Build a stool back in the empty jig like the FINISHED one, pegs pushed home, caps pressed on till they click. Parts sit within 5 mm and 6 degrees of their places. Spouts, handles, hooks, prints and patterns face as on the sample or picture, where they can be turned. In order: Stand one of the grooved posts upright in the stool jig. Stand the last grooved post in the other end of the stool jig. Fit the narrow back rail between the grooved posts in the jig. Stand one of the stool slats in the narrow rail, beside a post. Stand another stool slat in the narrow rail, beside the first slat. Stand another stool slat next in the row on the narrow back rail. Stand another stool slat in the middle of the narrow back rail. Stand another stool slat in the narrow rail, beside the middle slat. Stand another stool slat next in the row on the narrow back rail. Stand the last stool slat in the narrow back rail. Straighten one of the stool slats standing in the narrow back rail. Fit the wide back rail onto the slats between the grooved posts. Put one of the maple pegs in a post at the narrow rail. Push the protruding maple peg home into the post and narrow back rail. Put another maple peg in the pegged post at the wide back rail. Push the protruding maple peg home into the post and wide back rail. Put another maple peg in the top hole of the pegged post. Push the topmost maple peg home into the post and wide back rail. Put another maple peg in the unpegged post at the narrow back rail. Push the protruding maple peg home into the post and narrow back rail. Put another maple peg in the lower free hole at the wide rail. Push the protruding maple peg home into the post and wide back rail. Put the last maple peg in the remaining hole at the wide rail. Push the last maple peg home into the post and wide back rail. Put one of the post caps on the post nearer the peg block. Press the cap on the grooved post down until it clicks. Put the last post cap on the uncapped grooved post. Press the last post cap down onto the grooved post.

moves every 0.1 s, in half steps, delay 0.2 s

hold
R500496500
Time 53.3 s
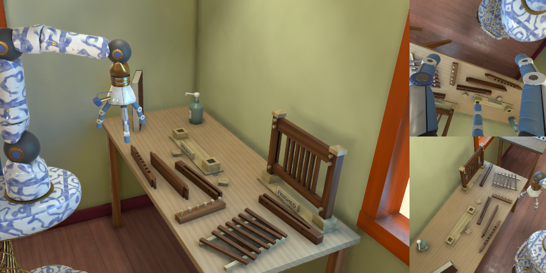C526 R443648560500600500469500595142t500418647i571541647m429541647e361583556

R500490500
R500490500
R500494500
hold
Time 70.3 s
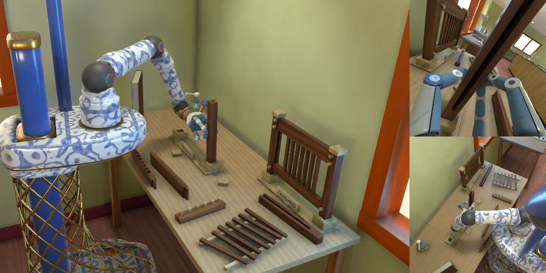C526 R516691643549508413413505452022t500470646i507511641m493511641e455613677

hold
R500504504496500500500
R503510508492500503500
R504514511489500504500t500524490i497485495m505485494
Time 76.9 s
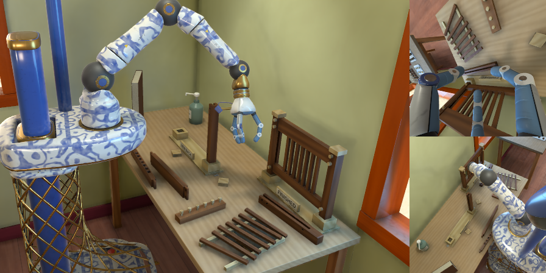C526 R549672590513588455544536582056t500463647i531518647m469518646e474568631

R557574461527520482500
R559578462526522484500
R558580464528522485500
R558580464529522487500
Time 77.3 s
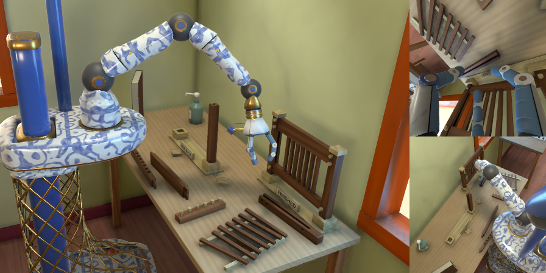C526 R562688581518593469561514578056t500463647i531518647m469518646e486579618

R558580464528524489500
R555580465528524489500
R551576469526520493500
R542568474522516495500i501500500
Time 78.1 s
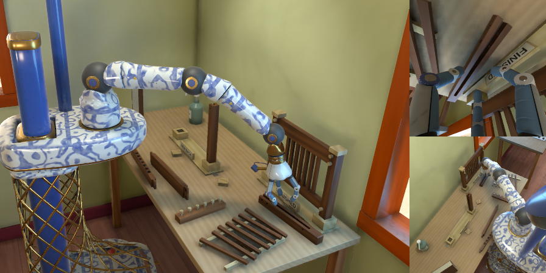C526 R583718568523597495581484556057t500463647i532518647m469518646e499617590

hold
hold
hold
R500512500
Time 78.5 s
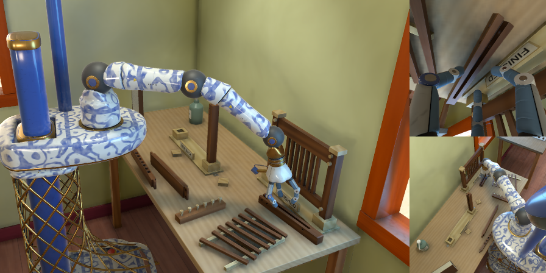C526 R583719568524597495581482555057t500463647i532518647m469518646e498620589

R501524498501500498500
R501532498
R500534500
R502530501
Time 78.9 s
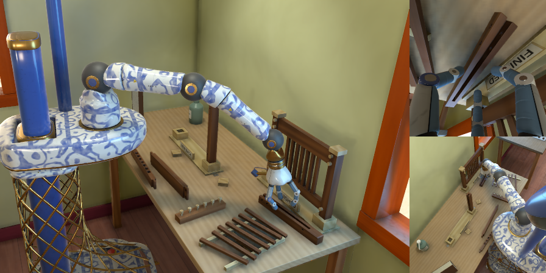C526 R583722568525597496581482555057t500463647i532518647m469518646e498622589

R500524500
R500512500
hold
hold
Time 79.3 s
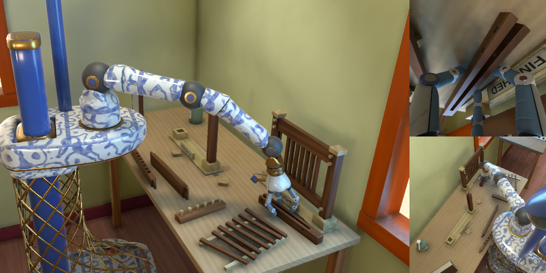C526 R583728568525597496581482555057t500463647i532518647m469518646e498629588

R500500500t500503500i498499500m502499500
Rt500509500i493496500m507496500
Rt500513500i490494500m510494500
Rt500513500i490494500m510494500
Rt500502499i492496500
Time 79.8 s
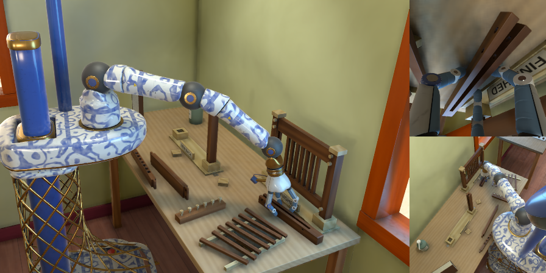C526 R583729568525597496581482555048t500468647i529516647m472516647e498630588

Rt500509496i492494496m508493496
Rt500517492i484488490m517486490
Rt500525489i479485486m522483486
Rt500524489i484485489m517485489
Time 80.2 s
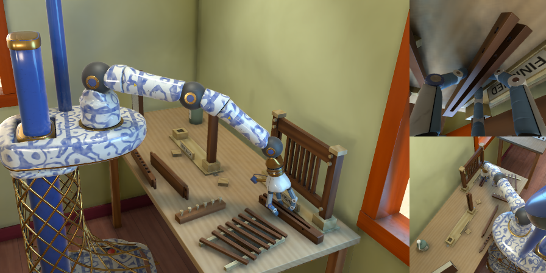C526 R583729568525597496581482555036t500471647i520514646m480514646e498630588

Rt500528487i490485493m510485492
Rt500526489i496484496m504484495
Ri497483496m503483495
hold
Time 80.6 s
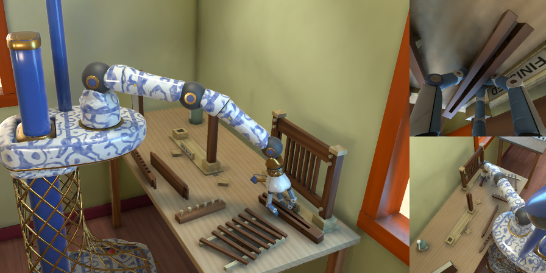C526 R583729568525597496581482555024t500471647i510512641m491512642e498630588

Rt500526488i498482495m502482495
Rt500527488i499482495
R500492500i500481495m501482495
R500478500
R491462504502500501500t500527487i502481495m499482495
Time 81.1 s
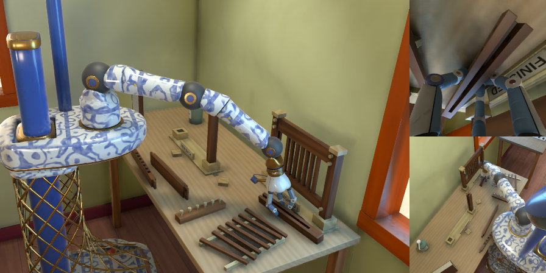C526 R583729568525597496581482555024t500471647i510512642m490512642e498630588

R479452512501500503500t500528487i503481496m499482495
R460444522501500507500
R440442535504500511500i504482497m498482495e491394531
R425440543504502513500e486394533
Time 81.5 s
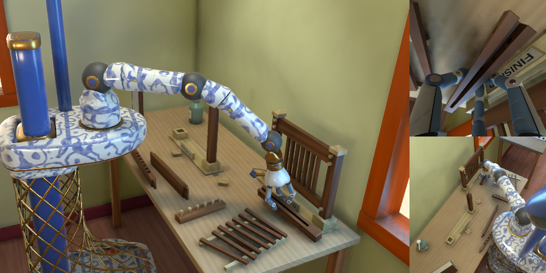C526 R581722569524597497581482555024t500470647i510511642m489511643e498619589

R419442547504502515500
R419444547504502515500
R419446547504500515500
R419448547505500516500
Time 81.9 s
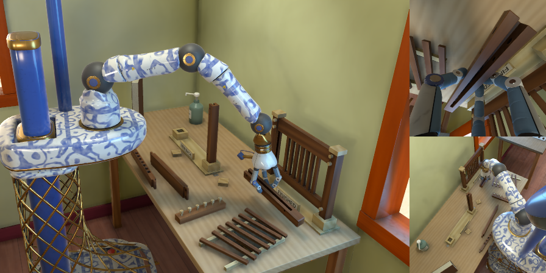C526 R566710578516599499583487554024t500470647i510511642m489511643e495596595

R419448547505502518500
R420448548505502518500
R422448548505502516500
R421450550506502514500
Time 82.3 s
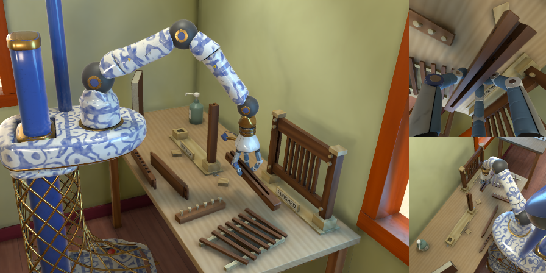C526 R548698589506600503584494553024t500470647i510511642m489511643e488579601

R420450552506502514500t500529486
R420450556508502515500
R424452558510502516500
R426454559511502514500
